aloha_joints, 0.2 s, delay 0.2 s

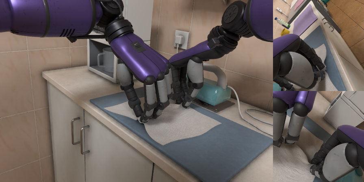R joints -62 139 53 74 130 -40 -30, 950 -382 876, 1 -2 -100, 71 71 -1, 0, tips 28 60 216, 36 85 219, 8 83 217, -22 88 213, -48 92 191. L joints 95 -15 -81 29 -61 81 91, 809 -243 879, 10 -11 -99, 62 79 -2, 0, tips 27 -75 214, 37 -101 219, 8 -99 218, -22 -96 213, -48 -100 191. Torso joints 338. Camera 169 -255 1204, 93 5 -37, 8 -99 7
[1.655, -0.266, -1.419, 0.511, -1.073, 1.422, 1.591, 0.00, 0.027, -0.075, 0.214, 0.037, -0.101, 0.219, 0.008, -0.099, 0.218, -0.022, -0.096, 0.213, -0.048, -0.100, 0.191, -1.079, 2.426, 0.927, 1.298, 2.263, -0.692, -0.532, 0.00, 0.028, 0.060, 0.216, 0.036, 0.085, 0.219, 0.008, 0.083, 0.217, -0.022, 0.088, 0.213, -0.048, 0.092, 0.191, 0.338]

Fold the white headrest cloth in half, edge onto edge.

[1.652, -0.266, -1.423, 0.511, -1.077, 1.420, 1.590, 0.00, 0.028, -0.086, 0.210, 0.036, -0.089, 0.215, 0.008, -0.096, 0.216, -0.022, -0.096, 0.213, -0.048, -0.101, 0.191, -1.063, 2.422, 0.927, 1.308, 2.258, -0.692, -0.523, 0.00, 0.028, 0.079, 0.211, 0.035, 0.075, 0.215, 0.008, 0.081, 0.216, -0.022, 0.088, 0.213, -0.048, 0.092, 0.191, 0.337]
